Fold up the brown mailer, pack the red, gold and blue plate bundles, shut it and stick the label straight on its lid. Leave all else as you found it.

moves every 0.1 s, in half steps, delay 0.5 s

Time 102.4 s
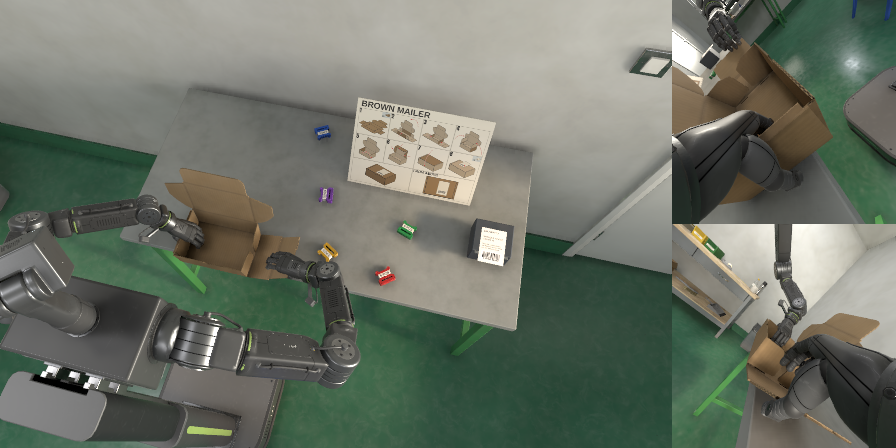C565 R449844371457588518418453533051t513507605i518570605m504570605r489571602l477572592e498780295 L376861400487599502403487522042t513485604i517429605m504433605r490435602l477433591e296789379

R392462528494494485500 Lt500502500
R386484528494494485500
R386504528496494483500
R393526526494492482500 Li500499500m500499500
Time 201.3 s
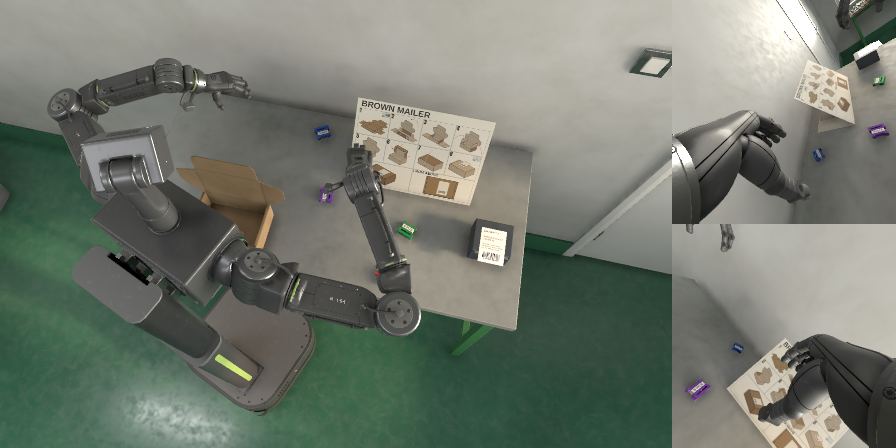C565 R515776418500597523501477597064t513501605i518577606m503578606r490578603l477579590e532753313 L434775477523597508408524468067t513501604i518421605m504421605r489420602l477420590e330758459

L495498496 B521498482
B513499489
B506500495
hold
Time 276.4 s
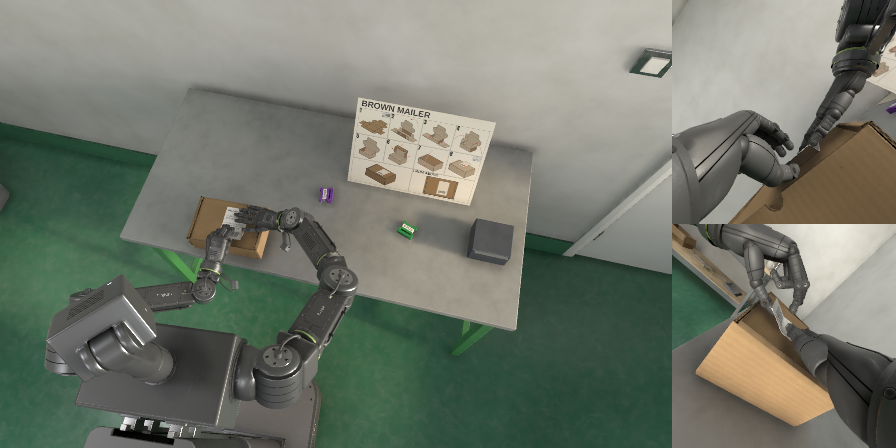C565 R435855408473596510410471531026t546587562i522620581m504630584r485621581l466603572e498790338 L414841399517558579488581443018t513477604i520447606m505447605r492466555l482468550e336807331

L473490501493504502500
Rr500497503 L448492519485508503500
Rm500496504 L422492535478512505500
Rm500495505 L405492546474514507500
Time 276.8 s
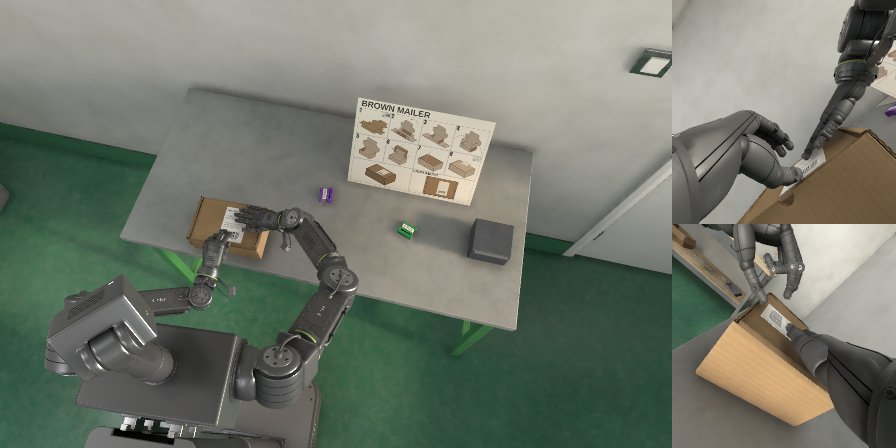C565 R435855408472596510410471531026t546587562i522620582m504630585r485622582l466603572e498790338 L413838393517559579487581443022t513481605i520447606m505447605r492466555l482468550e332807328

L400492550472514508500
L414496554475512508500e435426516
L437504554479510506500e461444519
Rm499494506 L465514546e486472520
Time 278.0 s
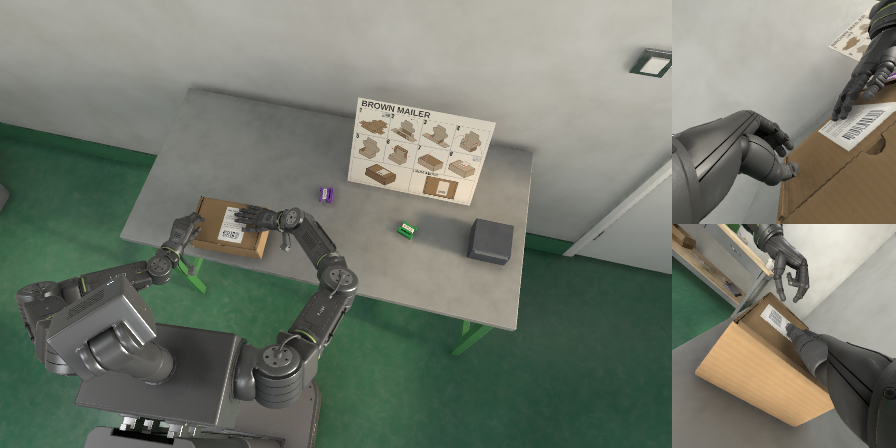C565 R435855408472596510410470531025t546587562i522620582m504629585r485621582l466603572e498790338 L390839407521576561475565428016t513475604i520447606m505447605r492466555l482468550e314791331

hold
Lt500502501
R501508498r500495505 L502502501
R498508499i500499500r500498502 L502506501
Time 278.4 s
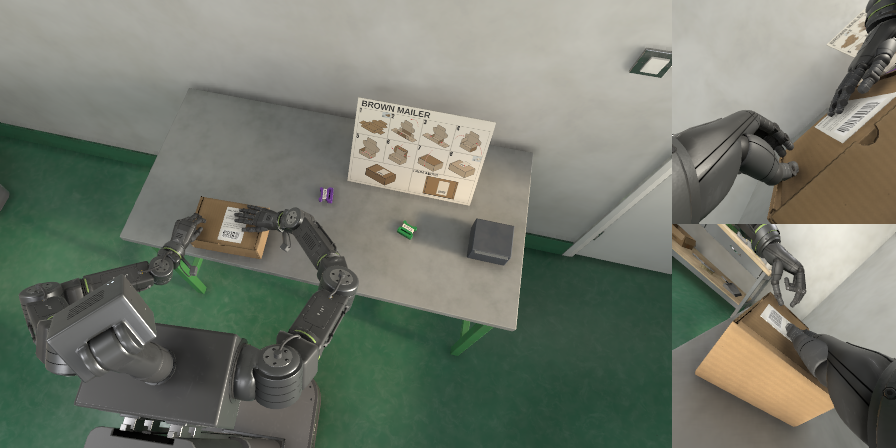C565 R435855408472596510410470531025t546587562i522620582m504629585r485621582l466603572e498790338 L390841407521576561475565428014t513474604i520447606m505447605r492466555l482468550e315792330

R485508509i500499500r500495505 Lt500503501
R470506517i500500499m499493507r500497502 L500506500t500504501
R462506518i500501500r500499501 L500506500t500505501
R464508512i500501500r500499501 L500508500t501506501
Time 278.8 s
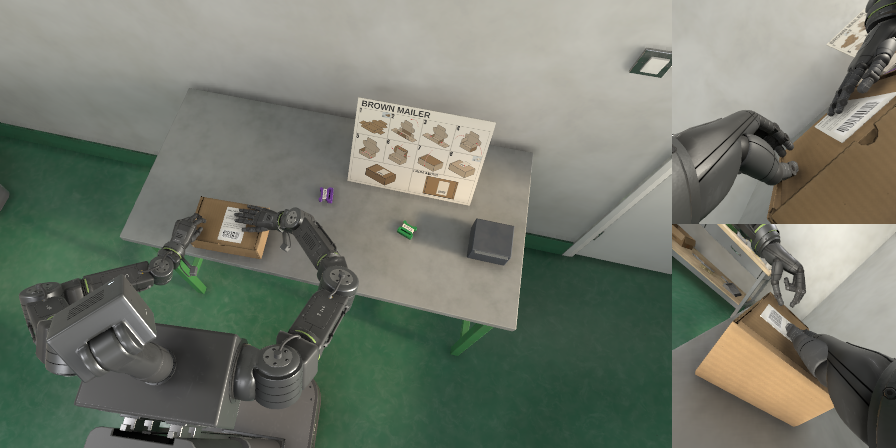C565 R435855408472596510410470531025t546587562i522620582m504629585r485622582l466603572e498790338 L390841407521576561475564428014t513473604i520447606m505447605r492466555l482468550e315792330

R472510493m499494506
R479510475 L502508501t501508502
R484512456 Lt501509502
R484512443 Lt501510502
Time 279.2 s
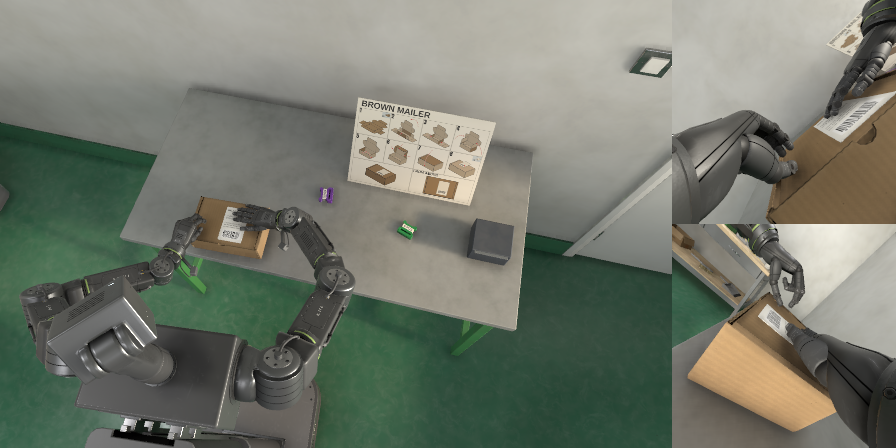C565 R433855409472595511410470531025t546587562i522620581m504628586r485621583l466603572e496791339 L391842406521576561475565428012t512472604i520447606m505447605r492466555l482468550e315792331

R486510435 L502508501t501511503
R486510432
R486510432m504492508r502497503 Lt501512503
R489512434m505492509 Lt501514502
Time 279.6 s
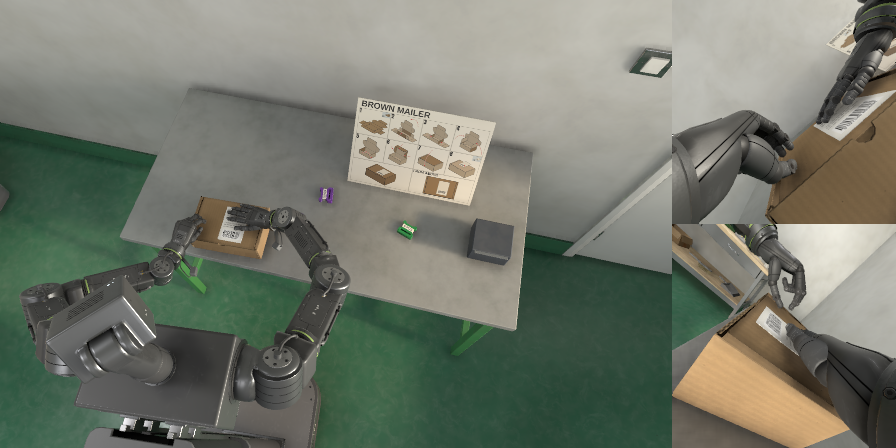C565 R428855409472595511410470532026t546587562i522621581m500629585r484622582l466603572e493791339 L390842406521576561475565428011t512471603i520447606m505447605r492466555l482468550e315792330

R499512445
R511512458m506492509r502497503 Lt501515502
R528510469i501498502m506491510r502497504 Lt501516503
R546510476m507490510 Lt501517503
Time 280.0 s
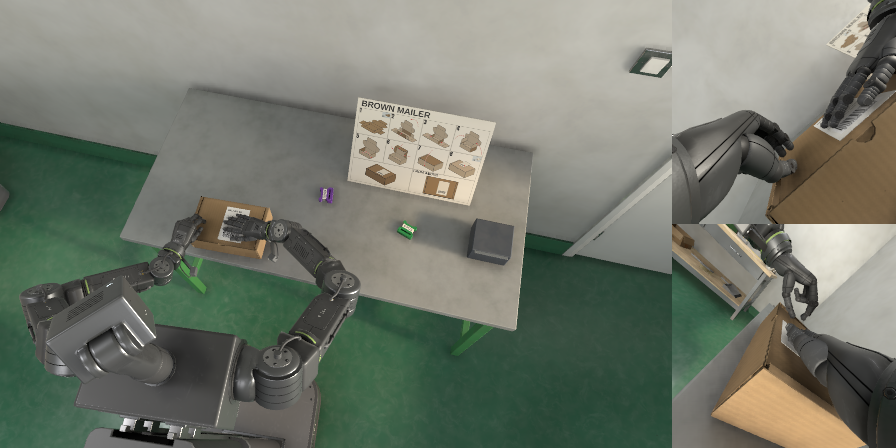C565 R426856398472595511410470532026t546587562i522621580m499630584r484622581l466603572e501791335 L390842406521576561475565428011t513470604i520447606m505447605r492466555l482468550e315792330

R558510480i501498502
R564510485r501496505 Lt500518502
R558512493i500498502m501489511 Lt500519502
R548512501m500489511r500496505
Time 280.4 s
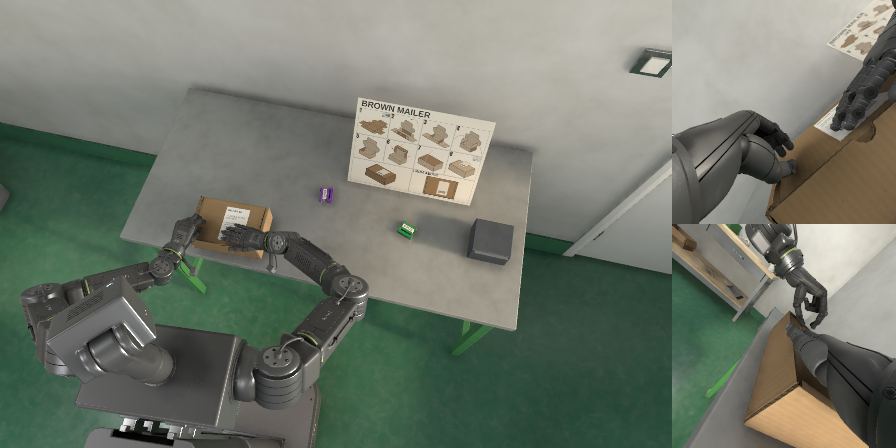C565 R426856392472595511410470532027t546587562i522622580m502630584r485622581l466603572e505791333 L390842406521576561475565428012t513471603i520447606m505447605r492466555l482468550e315792330

R538510520i499498503r499496504 Lt500520503
R528510538i499497503m497488512r498496504
R524510553m495488512 Lt500521503
R519512562m493488512r497495506 Lt501522502
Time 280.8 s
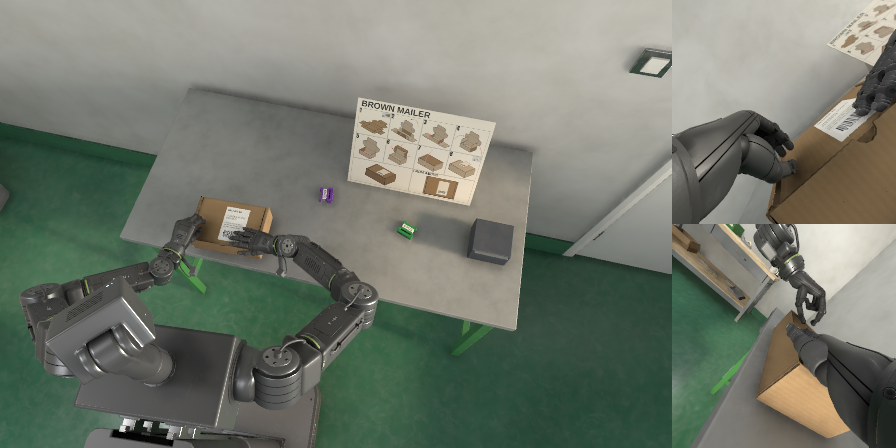C565 R434856389472595511410470531026t546587562i523621580m508630584r487623580l466603572e510791329 L390842407521576561475565428012t513471604i520447606m505447605r492466555l482468550e315792330

R518512566i498497504m492488512r497495506
R517512568i498498503m491487512r497494506 Lt501523502
R516512565m491487512r497496504 Lt501523502
R515512561m491487513 L500510500t501524501
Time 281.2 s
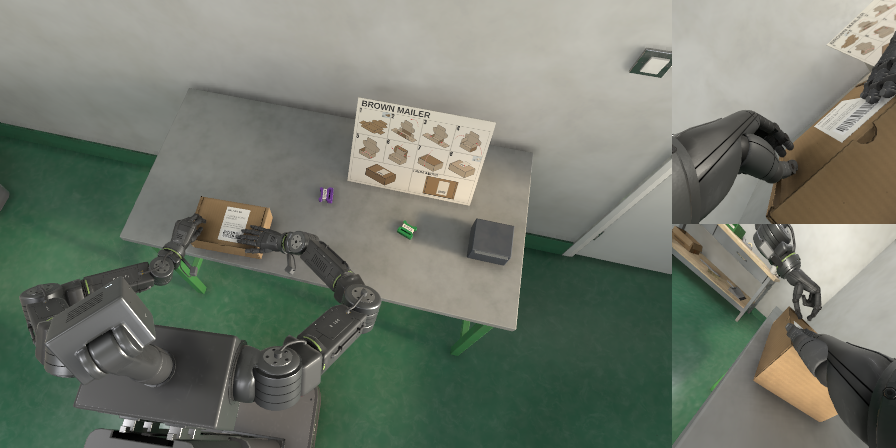C565 R439856392471595511410470530026t546587562i524621581m511630584r487623581l466603572e512792327 L390842407521576561475565428012t513472604i520447606m505447605r492466555l482468550e315792330

R512512546i498497503m491487513r497495505
R504514529m492487513r497494505 Lt501525501
R495514509m492486513
R485514493m492486513r497495505 Lt501524502
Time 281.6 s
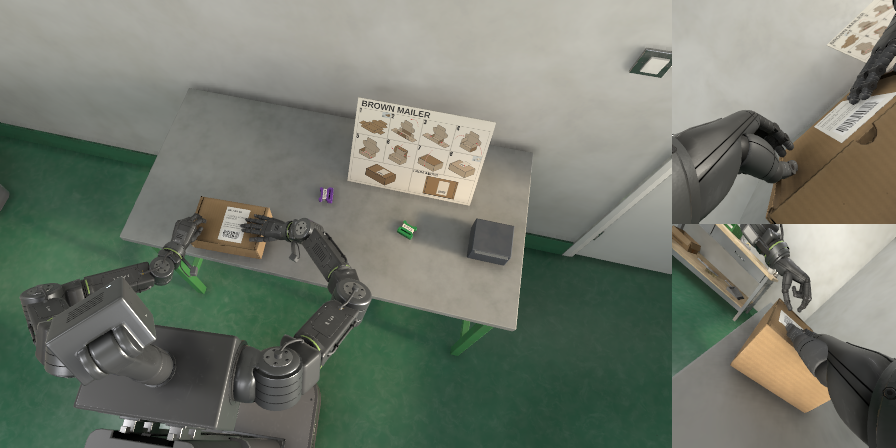C565 R441856403470595511410468529025t546587562i523621581m509629585r486622581l466603572e503793332 L390842407521576562475565428013t512472604i520447606m505447605r492466555l482468550e315792331

R474514478m491486512r497494506 L500510500
R463514467m492487512 L500510500
R453516459
R452516455i501498502m498488511r501495505 Lt502522502
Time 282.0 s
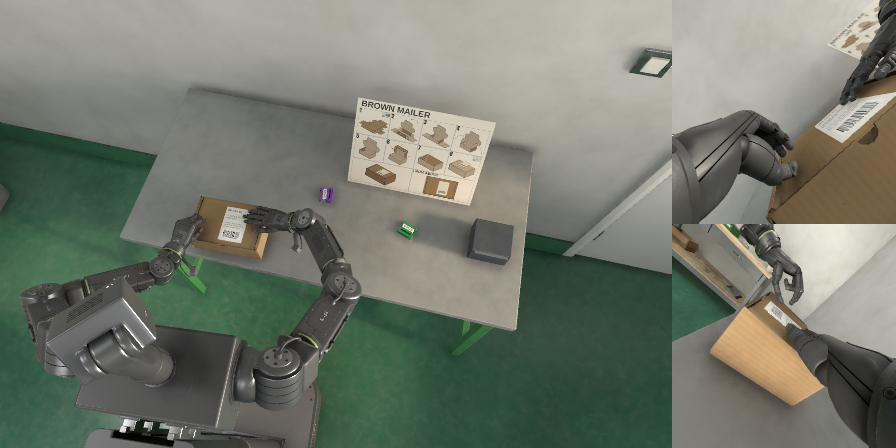C565 R442856408470595512410468529025t546587562i523620582m507629585r486621582l466603572e499793335 L390842407521576562475565428014t513474604i520447606m505447605r492466555l482468550e315792331

R462516464m502488511
R476516475m506488511
Ri502499502m508489511r503496505
Rm510489511r505496505
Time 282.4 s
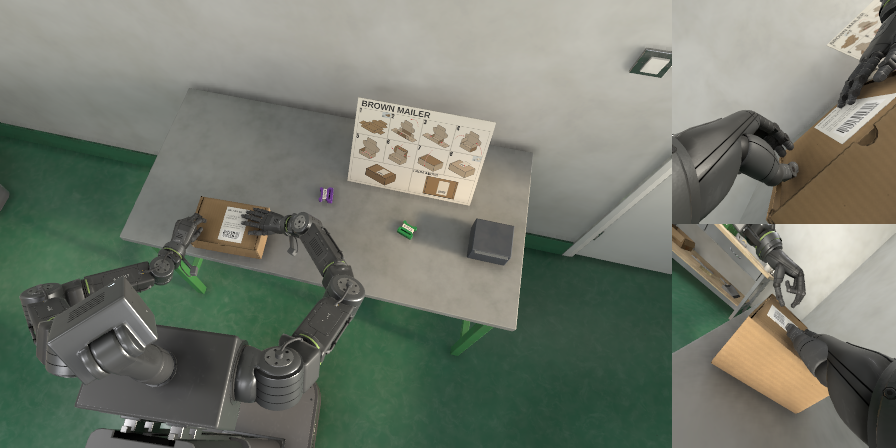C565 R438855404470595512411468532024t546587562i521619582m494628586r481620583l466603572e502793333 L391841407521576561475565428015t512475604i520447606m505447605r492466555l482468550e315792331

Ri502499501m511489511r505497505 Lt501521502
R495514493i502498502m512489511r506497504
Rm512489512r506497504 L500506500t502525501i500496500m501495500
Ri502499501m511488512r507493507 L492474501t502532499i500490500m501490500
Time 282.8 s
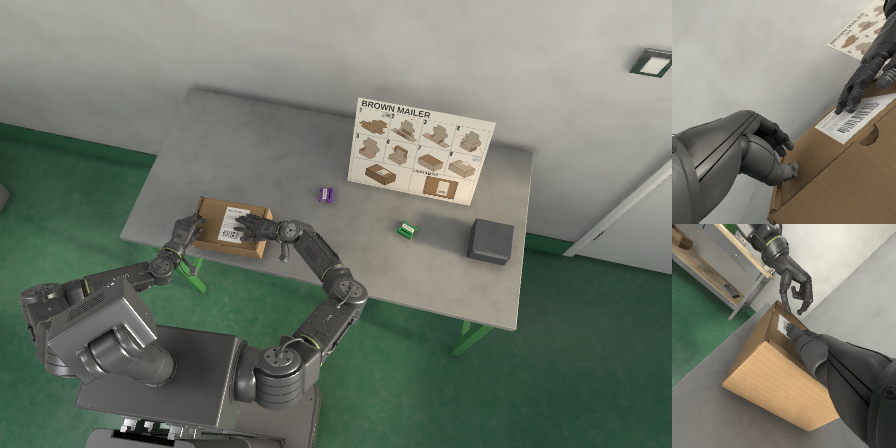C565 R434856401471595512411468533024t546587562i521619582m491627586r479620583l466603572e503794332 L390841407521576561475565428015t513475604i520447606m505447605r492466555l482468550e315792330

Rm510488512r507497503 L480438502t502540497i500485500m500485500
Ri501500500m510489511r506497502 L455416502t502544493i500483500m500483500
R498508490m510489511 L432410501t501535490i500482500m500482500
R502480488i499500500m510489510r504498502 L413412501t499505499i500482500m500482500
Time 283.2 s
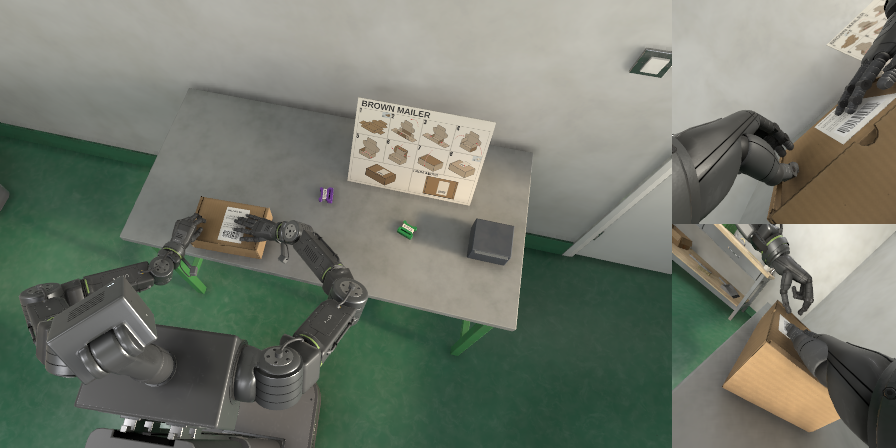C565 R434856400471595512411468533024t546587562i522620582m495628586r483621583l466603572e503794332 L390841407521576561475565428015t513475604i520447606m505447605r492466555l482468550e315792330

R511448486m509489510r504498501 L411420504t498494503i500484499m500483500
R536424481i499500499m506489509r502499500e561444501 L433442502t497492503
R563410474i499501499m504492506r498503496e578438487 Lt498494502
R585408469m495507493r496504495e587438470
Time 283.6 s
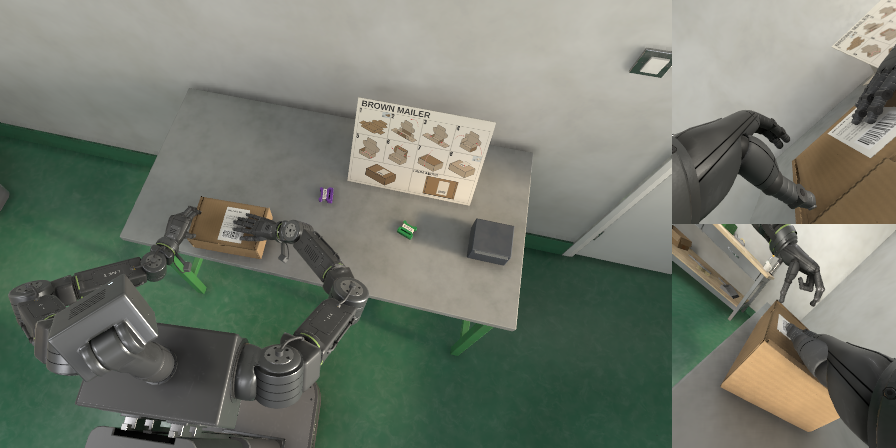C565 R434856401470595512411468533025t546587562i524620582m503629586r486621583l466603572e504794332 L385831407521577561475564428079t516519600i520427606m505427606r492466555l482468550e308785329

R590416466m493511490e583446459
R568438473r497504495
Rm496505495
Rm498502498 L498500499
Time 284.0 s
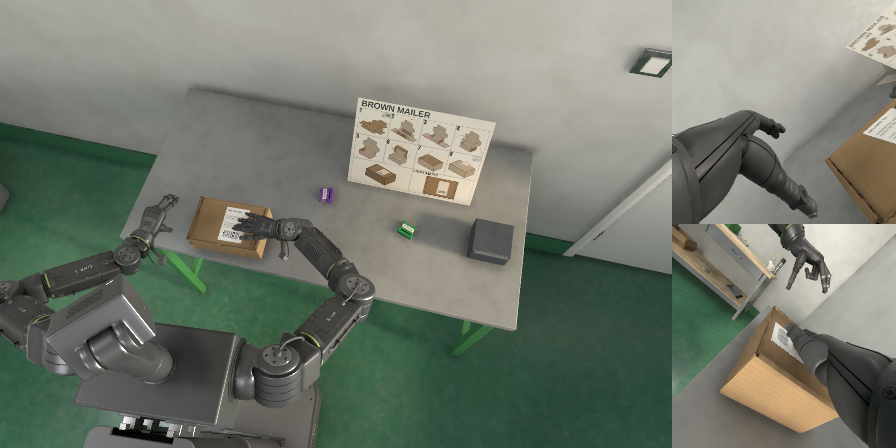C565 R436848399473596510410471532019t546587562i523620582m511618596r490617588l466603572e508790332 L374821408521577561475564428081t514513602i520413605m505411606r492466555l482468550e301775325

R505494497
hold
hold
hold
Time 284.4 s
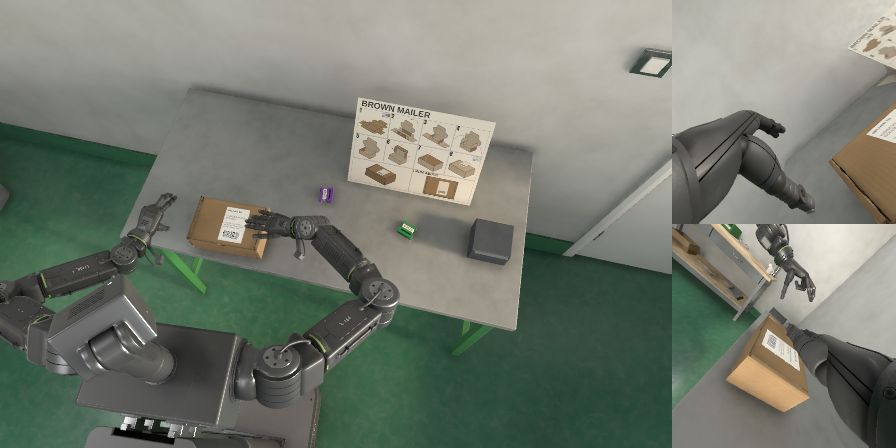C565 R449836394474596510409472532025t546587562i522621581m505627587r486619585l466603572e523780326 L373820408521576561475564428081t513511603i520413605m505410606r492466555l482468550e300773325

hold
hold
L501500498
hold
hold
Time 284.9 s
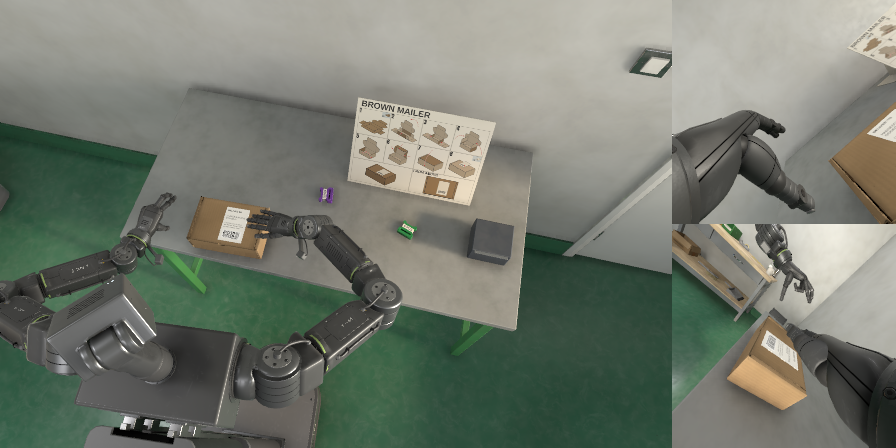C565 R450835394474596509409472532025t546587562i522621581m503629586r485619585l466603572e523780326 L373820408521576561475564428081t513511603i520413605m505410606r492466555l482468550e300773325

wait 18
Rr500500499
hold
hold
Rr500503496
hold
hold
hold
hold
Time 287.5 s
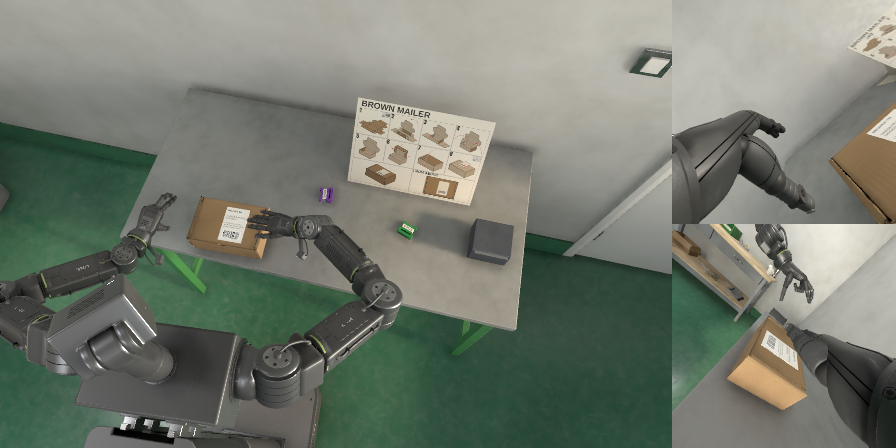C565 R450835394474596509409472532025t546587562i522621581m503629586r486619586l466603572e523780326 L373821408521576561475564428081t513511603i520413605m505410606r492466555l482468550e300774325

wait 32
Rr500500499
hold
hold
Rr500500499
Rr499504495
hold
hold
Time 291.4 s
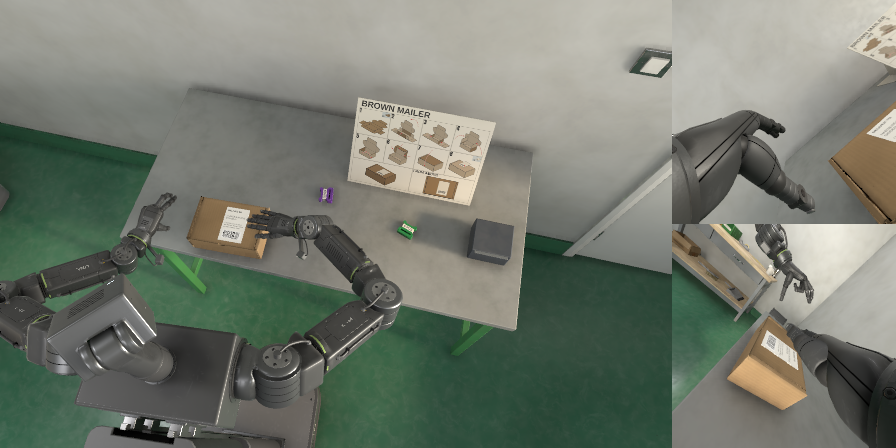C565 R450835394474596509409472532025t546587562i522621581m503629586r486618586l466603572e523780326 L373821408521576561475564428081t513511603i520413605m505410606r492466555l482468550e300774325

Rr500503496
hold
hold
hold
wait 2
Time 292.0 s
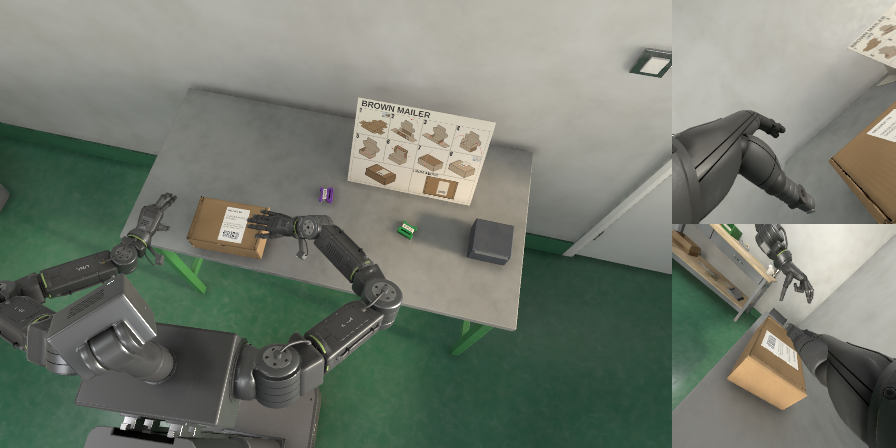C565 R450835394474596509409472532025t546587562i522621581m503629586r485619585l466603572e523780326 L373821408521576561475564428081t513511603i520413605m505410606r492466555l482468550e300774325

hold
hold
hold
hold
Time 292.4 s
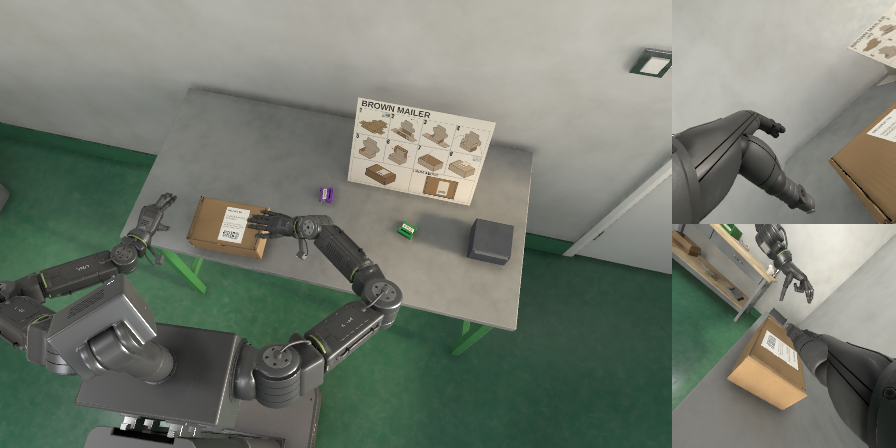C565 R450835394474596509409472532025t546587562i522621581m503629586r485619585l466603572e523780326 L373821408521576561475564428081t513511603i520413605m505410606r492466555l482468550e300774325

hold
hold
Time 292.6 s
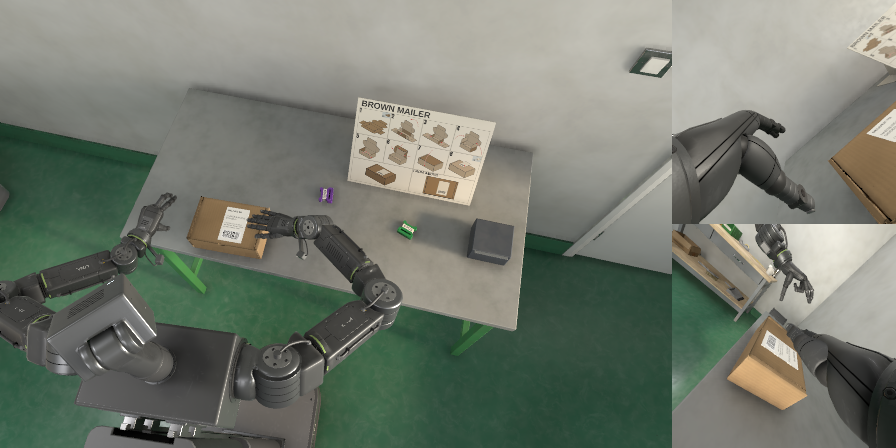C565 R450835394474596509409472532025t546587562i522621581m503629586r485619585l466603572e523780326 L373821408521576561475564428081t513511603i520413605m505410606r492466555l482468550e300774325

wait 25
Rr500500499
hold
hold
Rr500503496
done
